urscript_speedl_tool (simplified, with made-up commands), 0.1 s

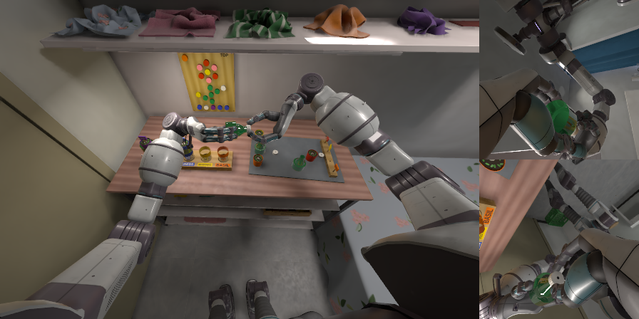R 46 403 454, -99 1 -15, 11 65 -75, 20, tips 21 39 152, 34 81 154, 8 77 153. L -32 406 444, 99 0 14, -12 51 85, 57, tips 21 -19 153, 34 -96 154, 9 -96 154. Base. Head -8 53. Camera 746, 0 80 61, 100 0 0

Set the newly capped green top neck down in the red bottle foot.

right: speedl(in_tool([0.000, 0.000, 0.000, 0.00, 0.00, 0.00]), a=5)
right: rq_move(245)
right: set_thumb([-0.059, -0.110, 0.030])
right: set_index([0.019, 0.081, 0.029])
right: set_middle([0.000, 0.036, 0.008])
left: speedl(in_tool([0.000, 0.000, 0.000, 0.00, 0.00, 0.00]), a=5)
left: rq_move(166)
left: set_thumb([0.000, 0.000, 0.000])
left: set_index([0.000, 0.000, 0.000])
left: set_middle([0.000, 0.000, 0.000])
set_base([0.000, 0.000, 0.00])
set_head([0.00, 0.00])
